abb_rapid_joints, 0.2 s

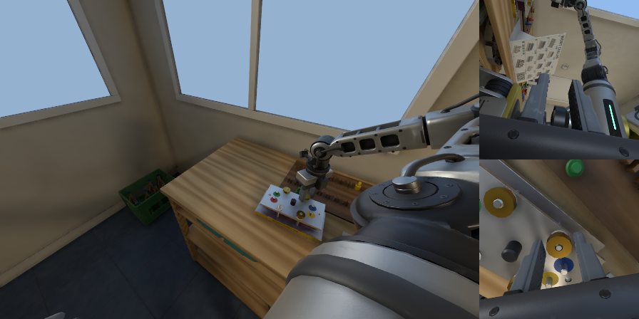R joints 51 108 -84 113 -91 57 -155, 236 -505 866, -1 0 -100, -32 -95 0, 35. L joints 103 52 -147 108 -159 -66 126, 302 102 1001, -32 -95 0, -1 0 100, 25. Torso joints 432. Base. Camera 105 -58 1320, 60 -54 -59, -67 -75 0
T_ROB_R: MoveAbsJ [50.7,107.8,-83.6,112.9,-91.3,57.1,-155.3], vmax, fine, tool0;
T_ROB_R: g_MoveTo 34.6;
T_ROB_L: MoveAbsJ [103.4,51.7,-147.4,108.4,-158.7,-65.6,126.3], vmax, fine, tool0;
T_ROB_L: g_MoveTo 24.7;
Set_torso [431.5];
Set_base [0.0,0.0,0.0];

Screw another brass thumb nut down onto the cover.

T_ROB_R: MoveAbsJ [50.6,107.8,-83.5,113.0,-91.3,57.2,-157.6], vmax, fine, tool0;
T_ROB_R: g_MoveTo 0.0;
Set_base [-0.1,0.0,0.0];
